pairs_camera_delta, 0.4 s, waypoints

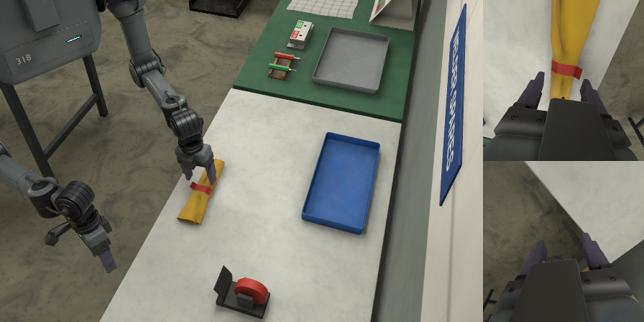R -356 252 1215, 14 78 61, 63 40 -66, 67. L -122 48 1408, 13 71 70, -93 -16 34, 69. Base. Camera 1976, -1 -68 -73

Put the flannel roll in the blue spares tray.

R: position x=+0 y=+0 z=+0 rotation rx=+0.0 ry=+0.0 rz=+0.0 | L: position x=+9 y=-20 z=+18 rotation rx=-0.2 ry=-2.6 rz=-2.8 | base forward=+0 left=+0 turn_left=-3.7
